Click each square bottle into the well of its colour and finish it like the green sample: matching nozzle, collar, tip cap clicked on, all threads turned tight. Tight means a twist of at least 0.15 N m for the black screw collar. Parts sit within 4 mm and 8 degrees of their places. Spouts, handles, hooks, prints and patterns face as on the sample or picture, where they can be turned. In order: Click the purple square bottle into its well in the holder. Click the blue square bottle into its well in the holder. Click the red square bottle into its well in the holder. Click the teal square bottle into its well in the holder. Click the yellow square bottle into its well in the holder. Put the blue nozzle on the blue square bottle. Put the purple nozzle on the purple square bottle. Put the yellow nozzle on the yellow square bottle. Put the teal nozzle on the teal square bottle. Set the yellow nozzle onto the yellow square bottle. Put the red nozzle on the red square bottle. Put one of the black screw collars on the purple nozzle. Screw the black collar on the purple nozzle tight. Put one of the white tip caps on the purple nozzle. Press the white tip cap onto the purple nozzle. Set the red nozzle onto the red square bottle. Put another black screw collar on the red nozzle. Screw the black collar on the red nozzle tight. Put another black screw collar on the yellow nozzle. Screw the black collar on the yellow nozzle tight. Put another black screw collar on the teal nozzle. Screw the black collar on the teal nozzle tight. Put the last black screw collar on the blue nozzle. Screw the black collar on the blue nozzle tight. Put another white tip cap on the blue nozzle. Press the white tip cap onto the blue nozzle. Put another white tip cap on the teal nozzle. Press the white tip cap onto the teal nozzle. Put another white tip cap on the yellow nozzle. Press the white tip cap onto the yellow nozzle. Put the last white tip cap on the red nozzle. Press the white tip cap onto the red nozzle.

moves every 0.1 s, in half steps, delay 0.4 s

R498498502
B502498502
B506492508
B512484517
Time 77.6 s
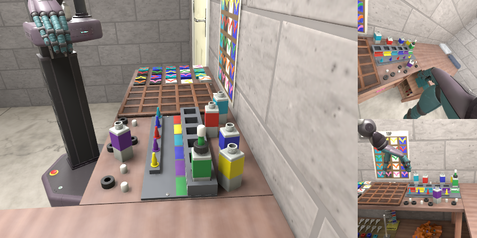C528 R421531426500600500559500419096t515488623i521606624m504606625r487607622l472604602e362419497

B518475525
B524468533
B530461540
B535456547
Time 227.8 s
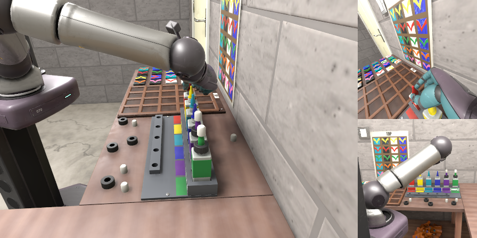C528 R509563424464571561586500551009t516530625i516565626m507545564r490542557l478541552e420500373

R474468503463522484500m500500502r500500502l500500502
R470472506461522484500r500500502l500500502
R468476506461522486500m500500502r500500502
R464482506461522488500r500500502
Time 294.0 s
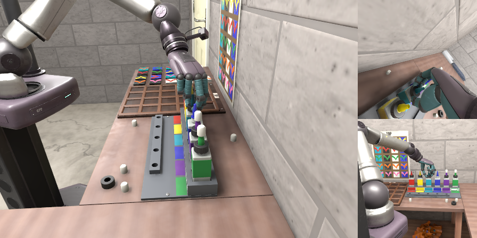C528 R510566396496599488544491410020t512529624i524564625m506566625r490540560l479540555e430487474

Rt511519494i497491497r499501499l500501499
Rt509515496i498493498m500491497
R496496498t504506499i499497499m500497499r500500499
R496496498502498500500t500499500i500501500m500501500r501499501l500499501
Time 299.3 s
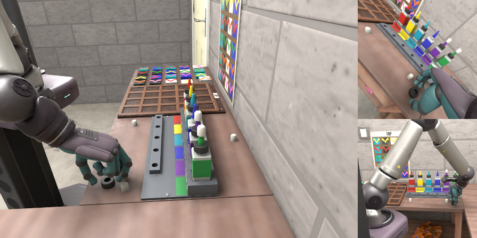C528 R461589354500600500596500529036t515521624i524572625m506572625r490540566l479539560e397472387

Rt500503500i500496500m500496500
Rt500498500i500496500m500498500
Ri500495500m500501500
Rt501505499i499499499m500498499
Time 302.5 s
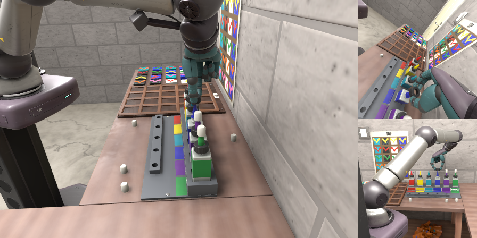C528 R510553380500600499512501599022t515526624i524564625m506564625r490543556l478542551e431493391

R500544500
R498540500
R498534500
R498524500
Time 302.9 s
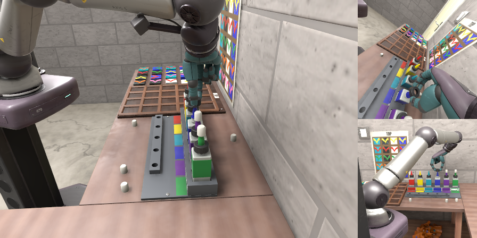C528 R510556381500600500513500599022t515526624i524564625m506564625r490543556l478542551e432493390

R498518500500506500500
R500510502500544500500e475462511
R500504502500588500500
R500502502500624500500t500512497i499495499m499493498
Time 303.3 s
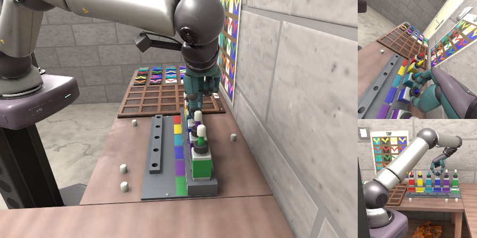C528 R511563381500600500513500599022t515526624i524564625m506564625r490543556l478542551e432495389

R498502500500636500500t501514497i499494499
R500502500500640500500
R500502500498632498500t502515497
R498502500500596498500
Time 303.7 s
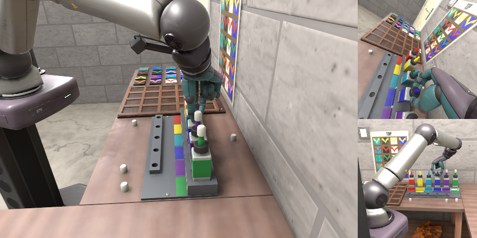C528 R511564381500600500542500591022t515526624i524563625m506563625r490543556l478542551e429490391

hold
hold
hold
hold
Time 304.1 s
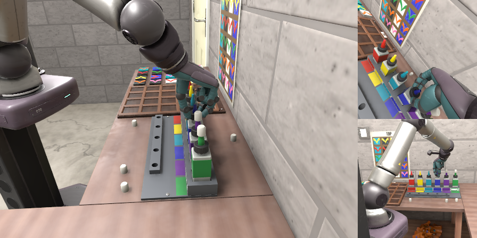C528 R511564381500600500594500534021t514526624i524562625m505562625r490543556l478542551e417473402

R509502518498500504500t501507499i500498499m500497499
R518502531496500508500t499500500i500499500m500499500
R532502540497500512500t500498500i500503500m500502500
R540502538497500512500t502499499i500506500m500505500
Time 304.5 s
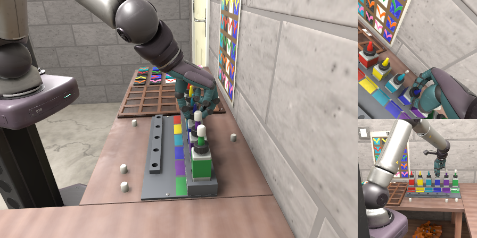C528 R511564380500600500598500521021t514526624i524562625m505562625r490543556l478542551e416470406

R547500521t503498499i500513500m500513500r500499502l500499501
R548500505498500504500t501500499i500512500m500512500r500496503l500498505
R541498486t499501499r500498506l500499504
R531498474m501503500r500499504l501498504
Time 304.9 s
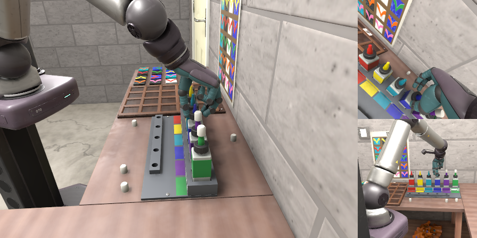C528 R514564384495600499598505521033t512515625i524563625m505563625r490543556l478542551e418471409

R514498463t494503499r500500503l501499504
R498498460r500500502l501499504
R480500465t493499500r500500502
R468500474t494495501r500500502
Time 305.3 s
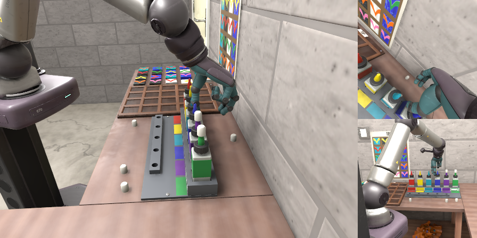C528 R521565386492600498597508521047t521514624i524576625m505576625r490540560l478540555e425475411

R459500488t495492501r500500502e482486501
R458500504t499489502r500500502
R465500520t502489501r500500502
R476500531t506492501
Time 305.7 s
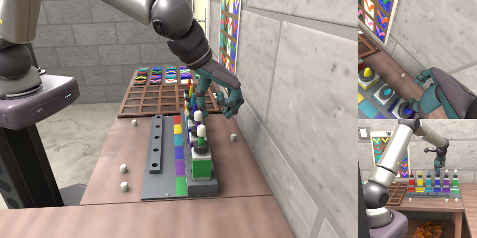C528 R522565380492600498598508521038t514523623i524576625m506576625r490540563l479539559e427477408

R492500538t508496501
R506500540t508500501
R522498531t506503500
R531498518t504506500
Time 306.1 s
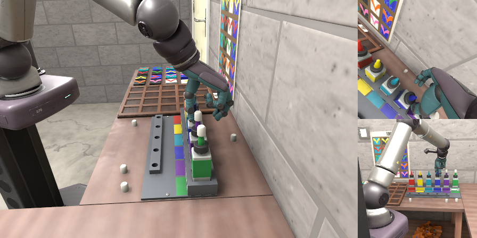C528 R515565381492600498597508521050t508511624i524576625m506576625r490540566l479539559e422473409

R534498502t502507500
R532500490t499506500
R523500475t498505500
R512500467t497503500
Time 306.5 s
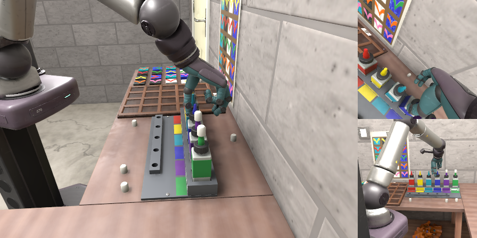C528 R518565386492600498597508521051t518510625i524576625m506576625r490540566l479539559e423473412

R498500462t496501500
R484500465t496499500
R470500474t495496500
R461500484t496493500
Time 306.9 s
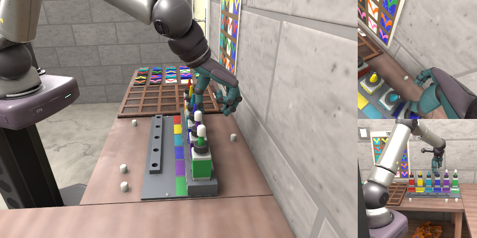C528 R523565385492600498597508521044t519517625i524576625m506576625r490540566l479539559e427476411

R458502498t498490500
R461502516t501488501
R472500530t504489501
R484500541t507492501
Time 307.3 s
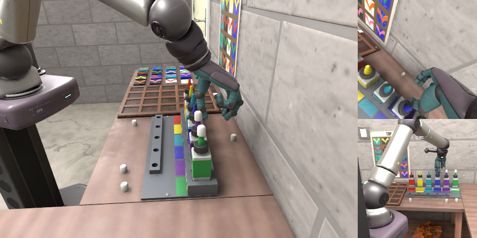C528 R520565379492600498597508521037t512524624i524576625m506576625r490540566l479539559e425476408

R502500542t508497500
R516500537t508502500
R527500525t505505500
R533500510t502507500
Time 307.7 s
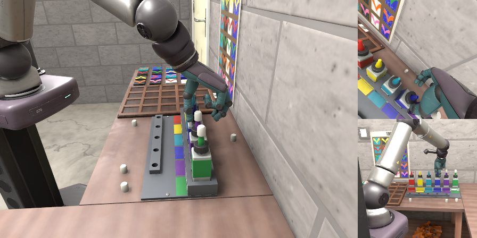C528 R515566381492600498597508521050t509511624i524576625m506576625r490540566l479539559e422474408

R532500494t500506500
R527498482t498506500
R516498469t497504500
R504500462t495503500
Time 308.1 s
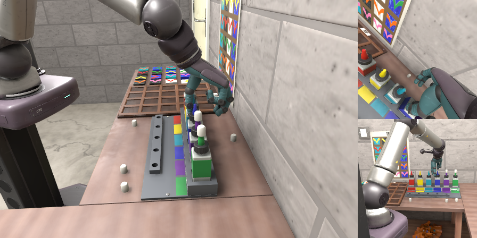C528 R519566387492600498597508521050t519511624i524576625m506576625r490540566l479539559e424474411

R488500463
R474500469t495498500
R463500480t495495501
R458502492t497491501
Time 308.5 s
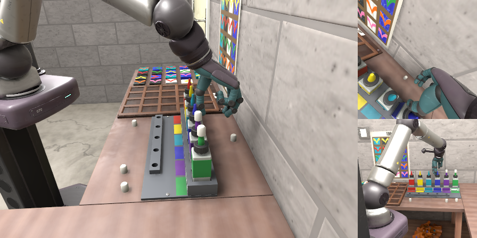C528 R523566384492600498597508521043t519518624i524576625m506576625r490540566l479539559e427477410

R459502510t500488501
R463502522502500498500t503489501
R459498520499500484500t506491501
R454494509495500474500t508496500
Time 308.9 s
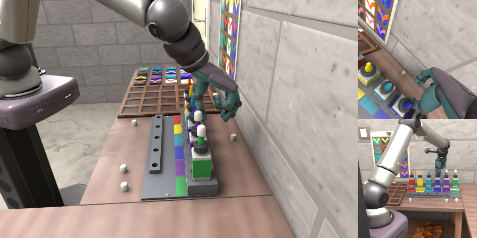C528 R519566378492600498597508521039t510522624i524576625m506576625r490540566l479539559e425476407

R460492498493500476500t506500500
R476494497495500486500t501506500
Rt499507500
R498500500
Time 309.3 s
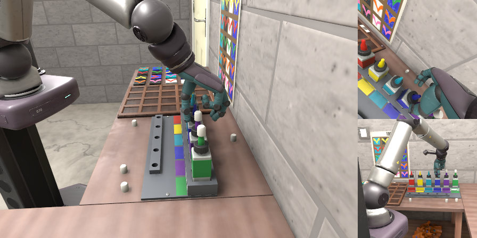C528 R513566381499600497598501521051t514510625i524576625m506576625r490540566l479539559e417471407

hold
R500500502
R517500517502500508500
R536500530503500514500
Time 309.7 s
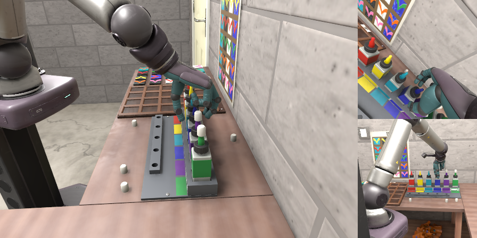C528 R510565381505600495598496521045t515515625i524576625m506576625r490540566l479539559e413469406

R546502535505500520500e562524535
R542504530505502520500
R539502516503502514500t500506499
R538500502t499508499
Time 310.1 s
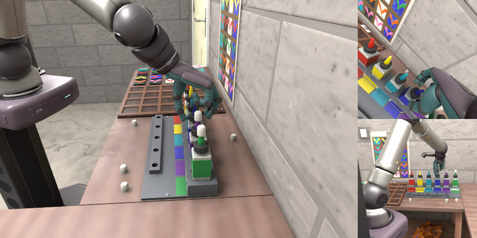C528 R513566383502600496598499521044t515517625i524576625m506576625r490540566l479539559e416470408

R533498486500500502500t498508499
R525498475t497505500
R510500467
R498500464t498500500
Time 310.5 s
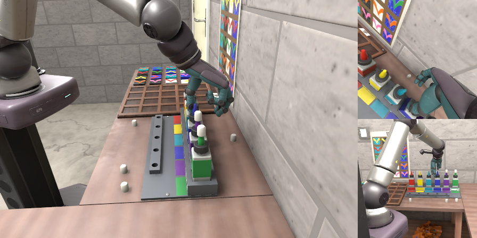C528 R520566387492600498598508520045t517516624i524576625m506576625r490540566l479539559e425474412

R484500469t500498500
R474500473t500495500
R465500486t501494501
R460500496t501491501
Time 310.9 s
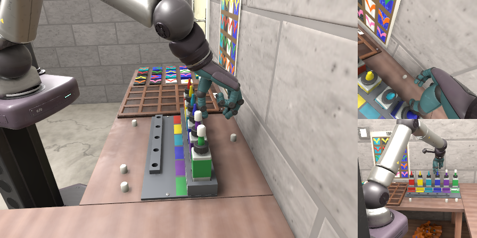C528 R523566383492600498598508520040t515521624i524576625m506576625r490540566l479539559e428477410

R461500512t503490501
R467500526t505489501
R482500539t507492501
R496500542t508498501
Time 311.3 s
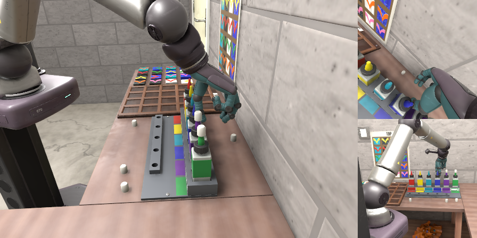C528 R520566378492600498598508520037t512523623i524576625m506576625r490540566l479539559e426477408

R512500537t507502501
R524500531t505506500
R531500516t502506500
R532500502t500506500
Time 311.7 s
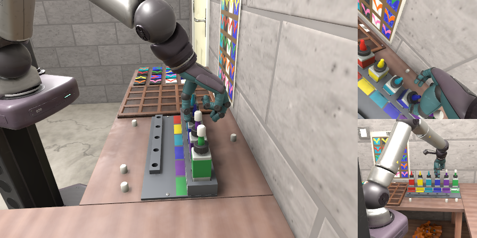C528 R515567383492600498598508521052t514509625i524576625m506576625r490540566l479539559e422473410

R529498488t498504500
R523498477t496503499
R512498467
R498498464t496500499
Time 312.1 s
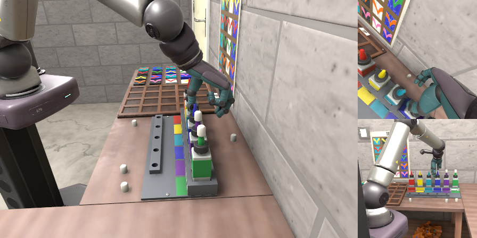C528 R519567387492600498598508521047t519514625i524576625m506576625r490540566l479539559e424474411

R484500467t496498500
R472500473
R463500484t497494501
R460500496t499491501
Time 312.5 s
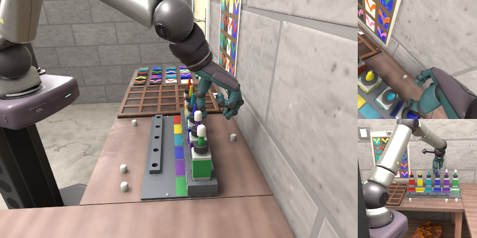C528 R523567383492600498598508520041t517520624i524576625m506576625r490540566l479539559e427477410

R463500514t501490501
R465500524500498498500t504491501
R461496520497498486500t506494501
R454494509495498474500t508498501
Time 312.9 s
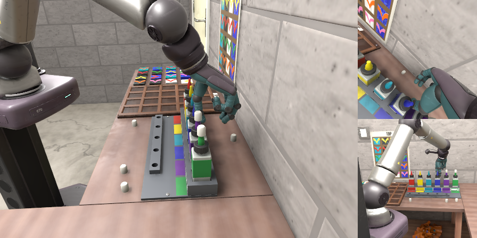C528 R519567378492600498598508520039t510522623i524576625m506576625r490540566l479539559e425476407

R462492498495500474500t506501501
Rt501504500
R492498500t499505499
hold
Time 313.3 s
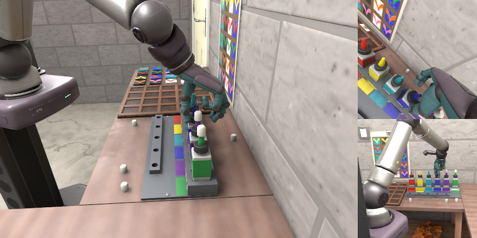C528 R514567381496600497598504521049t513512625i524576625m506576625r490540566l479539559e421473408

Rt499502500
R498498500500496500500t499504500i500495500m500496500
R498498498500474500500t500504500
R498498498500446500500t500505500m500496500e512526459
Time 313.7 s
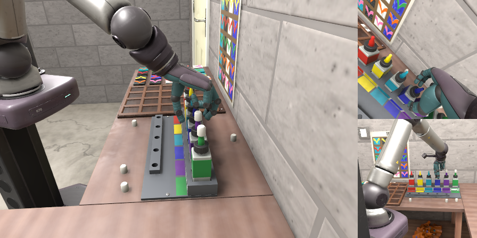C528 R510566380505600495598496521044t516517624i524576625m506576625r490540566l479539559e413469406

R498498496500426500500t500504500i500496500m500496500
R496498496500422500500t500504500i500496500m500496500
R496498498500444500500t500504500i500496500m500496500
Rt500504500i500496500m500496500
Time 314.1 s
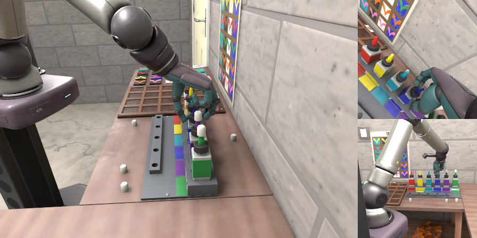C528 R510566381506600495596496529037t515520624i524572625m506572625r490540566l479539559e413469405

R498500502500494500500t500504500i500496500m500496500
R498498500500504500500t500504500i500495500m500501500
R498500500500508500500t500504500i500501500m500501500
R498500500500512500500t500504499i500498499m500497499
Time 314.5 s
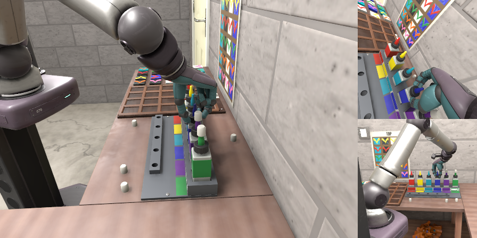C528 R510566380507600497576496565027t515526624i524567625m506567625r490540566l479539559e417476396

R498500500500524500500t501510497i499494498m500493498r500500497l500501498
R498498500500540500500t501508497l501500497
R498498502500568500500t501510497i499493498r500500497l501500497
R498498502500594500500t502512497i499493498m499493498r500500497l501500497
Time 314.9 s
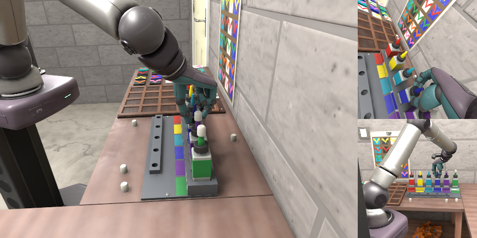C528 R510566380507600497578496563024t515528625i524567626m506568625r490540566l479539559e417476396

R498498502500602500500t503514496i498493498r500500497
R500498502500598500500t505515496i498493498m500492497r500500497l500500498
R500498500498582498500t507517495i498491498m500490496r500500497l500500498
R500498498498554498500t509519494m500489496l500501498
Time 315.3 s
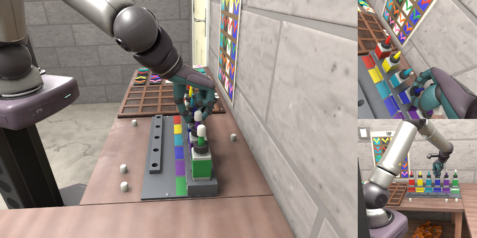C528 R510566380505600496592497539021t514529624i524565625m507566625r490540563l479539556e415472400

Ri498490497m499490496r499501498l500501498
Rt510520494
R498498500500502500500r500501499l500501499
R498498498500502500500
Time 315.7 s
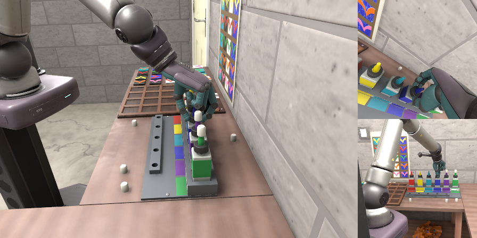C528 R510566380503600493598496482020t510529623i524564625m507565625r491540559l479539553e416466420

Rt510520493r500501499l500501499
hold
R498498500500508500500
R498498500500530500500t511520494r500501499
R498500500500552500500
